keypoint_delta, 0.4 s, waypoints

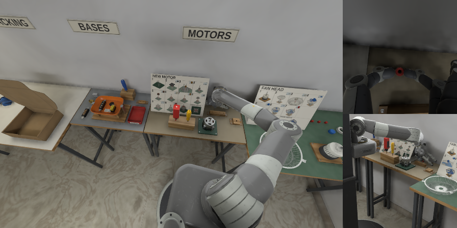R 346 897 700, 13 90 41, 99 -8 -12, 19, tips 0 -23 158, 30 124 157, 0 19 160, -30 123 159. Base. Camera 904, 0 83 56, 100 0 0

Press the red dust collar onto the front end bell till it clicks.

R500500500510500499491501502t500504500i500499500m500495500r500502498
